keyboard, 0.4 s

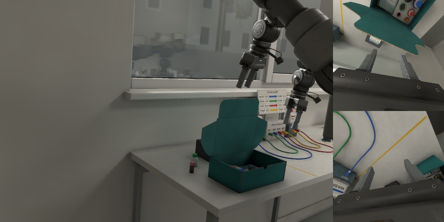R 584 265 1321, -15 99 -1, 9 0 -100, 75. L 305 88 1143, -22 95 22, -68 1 -74, 57. Base. Camera 1248, 1 18 98, 100 -7 0

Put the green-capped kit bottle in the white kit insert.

L> a71 f16 w39 k3 q21 l5 x5
